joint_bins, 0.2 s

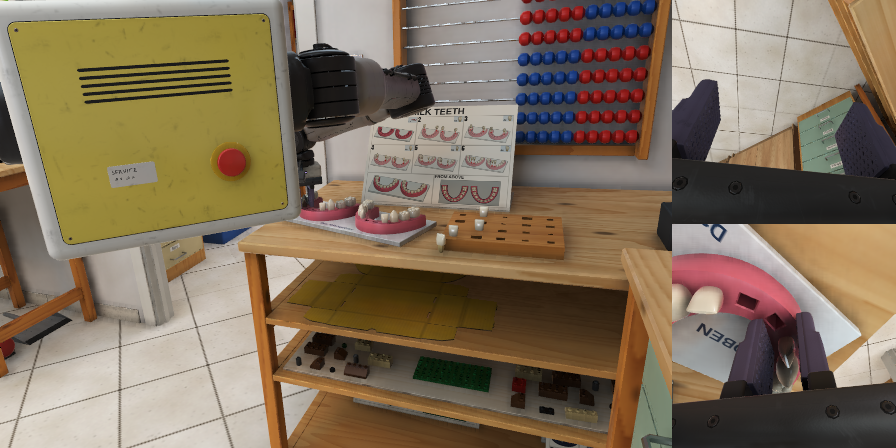R joints 84 53 -104 94 85 -71 51, 536 -336 836, 0 0 -100, 15 99 0, 22. L joints 108 20 -86 102 109 -96 84, 449 15 1140, 0 0 -100, 0 -100 0, 94. Torso joints 296. Base. Camera -673 18 1196, 89 -32 -32, -36 -93 -6

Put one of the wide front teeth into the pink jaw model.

135 132 132 134 132 118 129 59 128 128 128 128 128 128 128 255 128 128 128 128
